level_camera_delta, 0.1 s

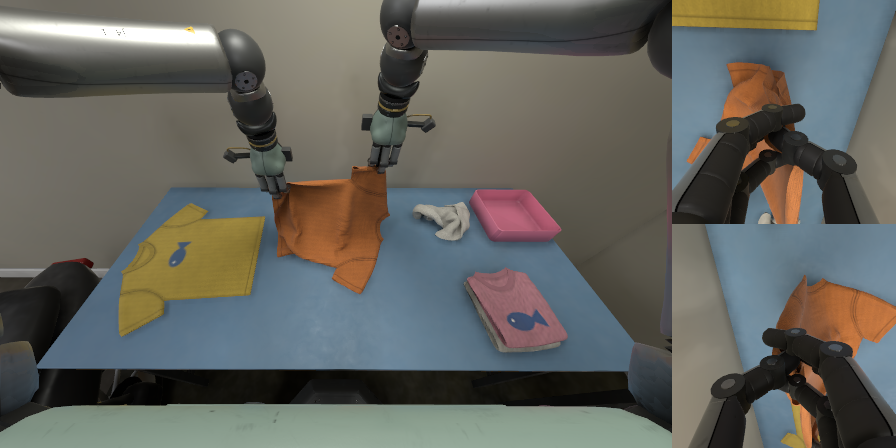R 113 332 499, 0 98 19, -1 19 -98, 0, tips 0 5 139, 23 -8 140, 0 17 150, -23 -9 140. L -153 391 469, 0 99 16, 0 -16 99, 0, tips 0 -5 140, 23 8 140, 0 -17 150, -23 6 141. Base. Head 0 49. Camera 602, 0 75 66, 100 0 0

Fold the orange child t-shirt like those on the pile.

R499469474496500500500t500514490i500500500m500473489r500500500 L500472480497500500500t500486490i500499500m500525489r500503499 B500500500 E501500
